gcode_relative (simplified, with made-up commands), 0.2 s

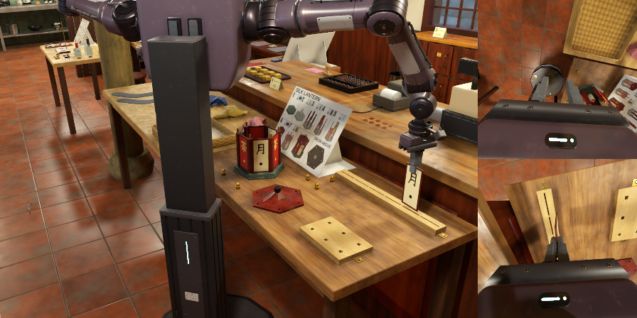R 173 -655 194, 0 0 -100, -64 77 0, 2. L 413 348 402, 0 -1 -100, 78 -63 0, 36. Base. Camera -1203 -502 826, 87 27 -41, 28 -96 -4

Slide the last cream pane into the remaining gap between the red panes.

T1 G91 G1 X18.8 Y41.0 Z13.4 A0.1 B0.0 C-3.2 S0.0
